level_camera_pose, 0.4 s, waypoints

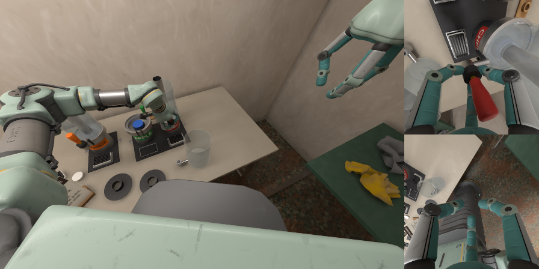R 286 175 257, 0 100 0, 50 0 -87, 32, tips 0 -24 147, 21 12 146, -21 12 146. L -162 522 461, 9 95 31, -70 -16 69, 30, tips 0 23 146, 19 -13 146, -19 -11 146. Base. Camera 1527, 0 81 59, 100 0 0
R572544314500600500550500413032t500500500i500500500m500500500 L460631365509595531430484569030t500500500i500500500m500500500 B500500500

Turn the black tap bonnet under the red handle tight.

R571544314500600500550500413032m501501499 L459630365498595532410484542035t500504500i502498500m497498501
